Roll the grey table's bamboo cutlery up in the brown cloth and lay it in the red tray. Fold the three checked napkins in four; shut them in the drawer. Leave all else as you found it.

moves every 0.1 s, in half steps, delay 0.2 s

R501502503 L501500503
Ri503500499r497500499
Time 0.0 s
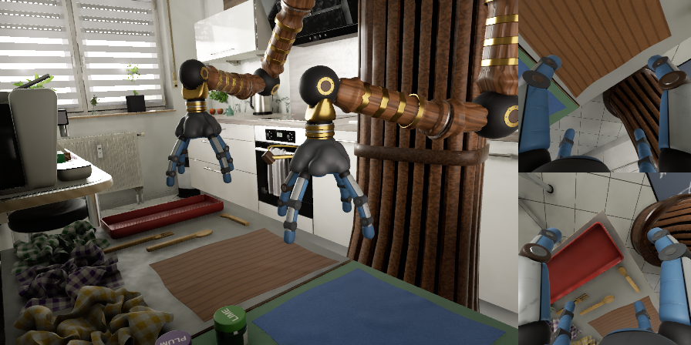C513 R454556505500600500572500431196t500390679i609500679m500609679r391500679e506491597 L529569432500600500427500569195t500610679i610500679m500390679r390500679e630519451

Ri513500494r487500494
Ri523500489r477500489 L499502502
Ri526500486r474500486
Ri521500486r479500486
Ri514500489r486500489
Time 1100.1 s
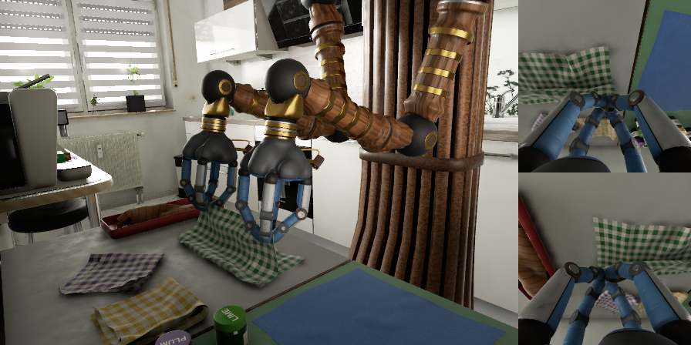C513 R463566455482597487486484402006t500486676i516499674m500511675r490501675e559528525 L500566406482597486597516484005t500514676i510502675m498488676r489500676e598532471

R519528518 L517526516
R517526518 L515524515
R515522515 L513520515
R514518513 L510514510
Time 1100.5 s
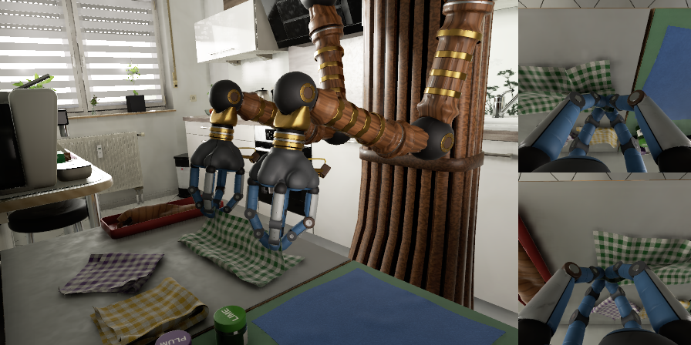C513 R466571458482597487486484402006t500486676i516499674m500511675r490501675e559531531 L503571409482597486597516484005t500514676i510502675m498488676r489500676e604533468

R510512510 L509510508
R507508508
hold
hold
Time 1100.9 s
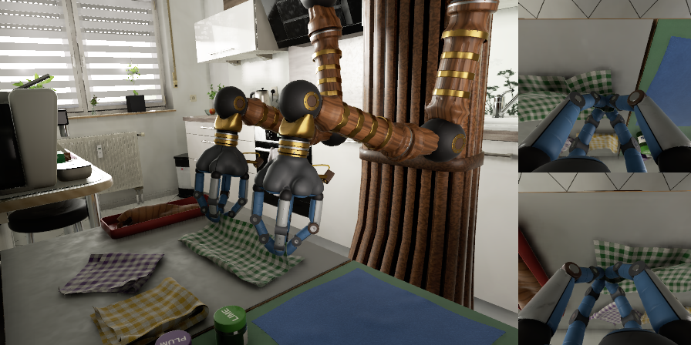C513 R469574460482597487486484402006t500486676i516499674m500511675r490501675e558532538 L506575411482597487597516484005t500514676i510502675m498488676r489500676e609534466

L502502502
hold
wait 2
R505504507
hold
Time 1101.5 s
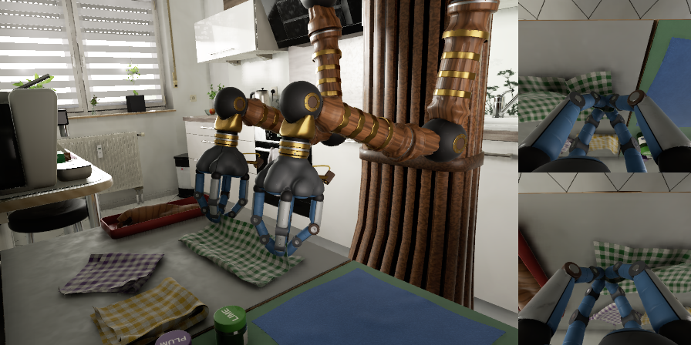C513 R469575460482598487486484402006t500486676i516499674m500511675r490501675e558532538 L506575411482597487597516484005t500514676i510502675m498488676r489500676e609534466

hold
R505502505
hold
R508504510 L503500505
R517506516 L510502510
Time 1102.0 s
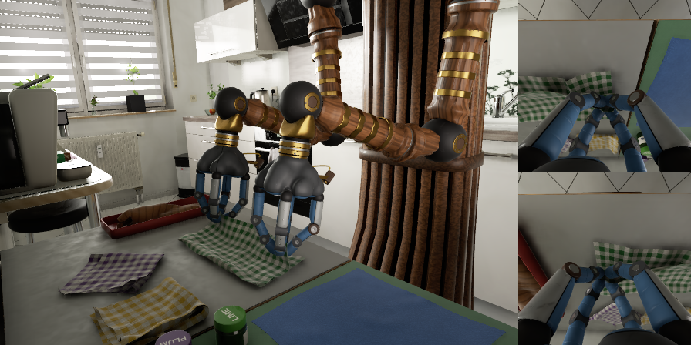C513 R469575460482598487486484402006t500486676i516499674m500511675r490501675e557533539 L506575411482597487597516484005t500514676i510502675m498488676r489500676e609534466

R524506521 L514502513
R526508524e473508541 L514502513
R522510523e465506542 L511506515
R518512522 L514510513
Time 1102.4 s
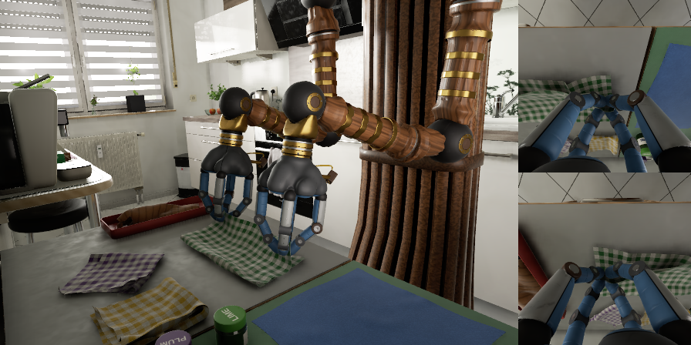C513 R472575462482597487486484402006t500486676i516499674m500511675r490501675e554534546 L507575412482597487597516484005t500514676i510502675m498488676r489500676e612534465

R516512520 L514512511502500498500
R517516516500500498500 L512514509
R513514515t500506497i494501497m500492496r508499495 L510512508500500498500t500494497i492498495m502511494r510500495
R508506510498500498500t500501499i499501500m500499499r500499499e529502471 Lt500499499i499498499m502503498r502500498
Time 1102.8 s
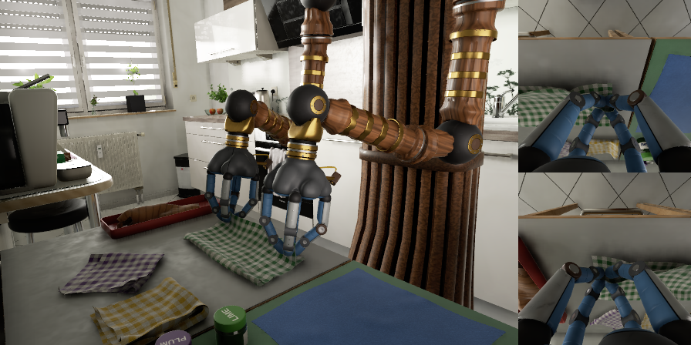C513 R475577465482598488486485402006t500486676i516499674m500511675r490501675e541535562 L510577414483598487598515484005t500514676i510502675m498488676r489500676e617535462

R505500507t500493502i506501504m500509503r490499503e539504459 L503500505t500507502i509498503m502493502r492500502
R503498505t500490503i508501505m500513504r486499504 L503498505t500509503i512498504m501489503r489500503
R503498505t500490503i509500504m499512504r486500504 L503498505t500509502i513498503m501489502r489500503
R505498505t500493501i506500501m499508502r491500502 L503496505t500506501i509499502m500491502r492500502
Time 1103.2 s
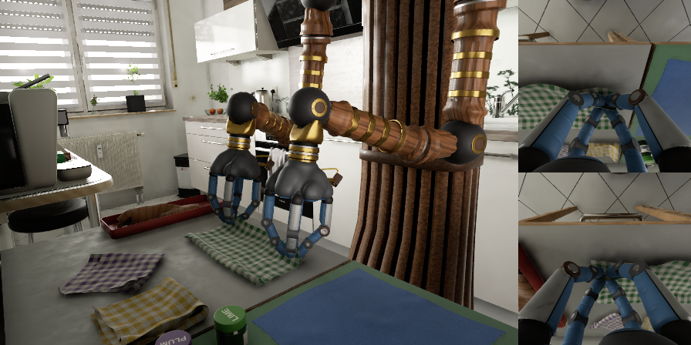C513 R476578466483598488486485402019t500480678i520500678m501518677r482500677e540534564 L511578415483598488598515484017t500519678i517501677m500483678r483500677e618535461

R505498507t500496500i505500500m500505500r495500500 Lt500504500m500495500r495500500
R503498507t500497500i504500500m500504500r496500500 L503498503t500504500i504500500m500496500r495500500
R503498507t500496500i504500500m500505500r496500500 L503498503t500504500i505500500m500496500r495500500
R503498507i504500500r496500500 L503498505t500504500m500496500r495500500
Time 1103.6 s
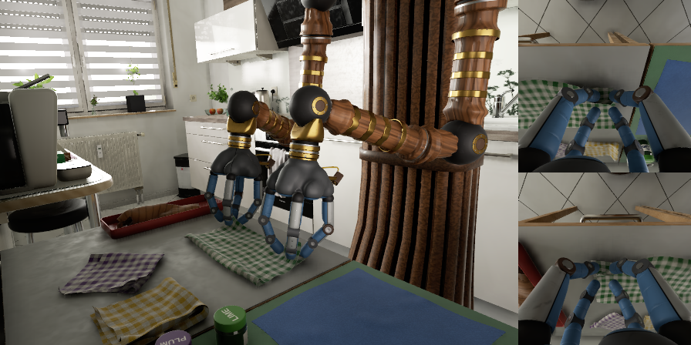C513 R477577466483598488486485402034t500473679i527500679m500526679r473500679e540534565 L511577416483598488598515484031t500526679i525500679m500475679r475500678e619535461

R503498507t500496500i505500500m500505500r495500500 L503498505t500504500i505500500m500495500r495500500
R503498507t500497500 L503498505t500504500i504500500m500496500r496500500
R503498507t500496500i505500500m500505500r495500500 L505498505t500504500i505500500m500495500r495500500
Rt500496500 Lt500504500i504500500m500496500
